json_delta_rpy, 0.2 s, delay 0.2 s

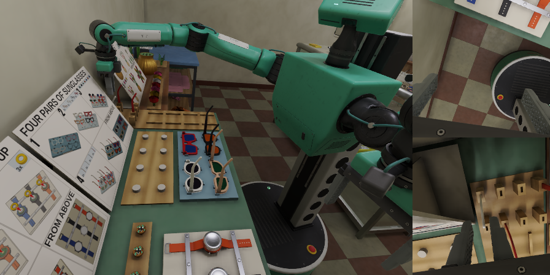R 788 -308 153, 0 -1 -100, -18 -98 1, 22. L 367 446 223, 0 0 -100, 0 -100 0, 110. Base. Camera 710 564 524, -31 -77 -57, -95 30 11

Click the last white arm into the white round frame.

{"right": {"position": {"x": 0.5, "y": -0.5, "z": -22.0}}}
